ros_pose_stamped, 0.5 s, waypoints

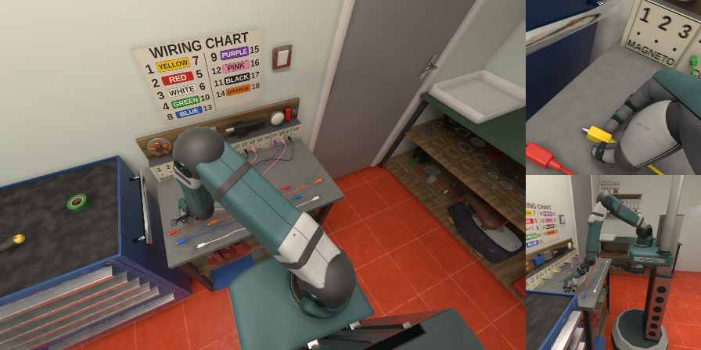R 485 346 15, -6 40 -92, 99 13 0, 7, tips 16 31 124, 15 63 125, 6 44 74. Base. Camera 10 149 828, 57 -19 -80, -32 -95 0
pose: {position: {x: 0.4849, y: 0.3460, z: 0.0147}, orientation: {x: -0.645, y: -0.736, z: -0.135, w: 0.156}}
gripper: {position: 0.0072}
thumb: {thumb_x: 0.0161, thumb_y: 0.0313, thumb_z: 0.1244}
index: {index_x: 0.0153, index_y: 0.0631, index_z: 0.1252}
middle: {middle_x: 0.0061, middle_y: 0.0438, middle_z: 0.0739}
base: {forward: 0.0000, left: 0.0000, turn_left: 0.000}

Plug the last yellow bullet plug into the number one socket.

pose: {position: {x: 0.4849, y: 0.3460, z: 0.0127}, orientation: {x: -0.650, y: -0.731, z: -0.138, w: 0.155}}
gripper: {position: 0.0003}
thumb: {thumb_x: 0.0151, thumb_y: 0.0373, thumb_z: 0.1234}
index: {index_x: 0.0160, index_y: 0.0558, index_z: 0.1254}
middle: {middle_x: 0.0062, middle_y: 0.0443, middle_z: 0.0733}
